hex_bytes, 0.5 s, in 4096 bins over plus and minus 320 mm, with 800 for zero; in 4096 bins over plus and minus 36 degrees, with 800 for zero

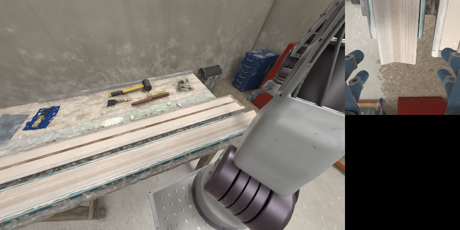R 488 440 460, 0 100 0, -36 0 93, 116, tips 19 -66 146, 18 66 147, -18 67 146, -18 -66 147. Base. Camera 560, 0 75 66, 100 0 0

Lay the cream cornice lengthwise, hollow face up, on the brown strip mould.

7877C59838007B582C144800800800800800800800800800800800800800800800
